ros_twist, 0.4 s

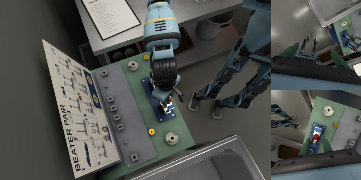R 390 -433 955, 9 24 -97, 95 -32 1, 36. L 361 -61 1255, 0 0 -100, 0 -100 0, 110. Base. Camera 623 -480 1629, -31 -13 -94, -34 94 -1

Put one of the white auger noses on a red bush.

right_twist: {linear: {x: 0.063, y: 0.069, z: 0.103}, angular: {x: -0.08, y: 0.03, z: 0.20}}
right_gripper: {position: 0.070}
left_twist: {linear: {x: 0.000, y: 0.000, z: 0.000}, angular: {x: 0.00, y: 0.00, z: 0.00}}
left_gripper: {position: 0.110}
cmd_vel: {linear: {x: 0.000, y: 0.000}, angular: {z: 0.000}}
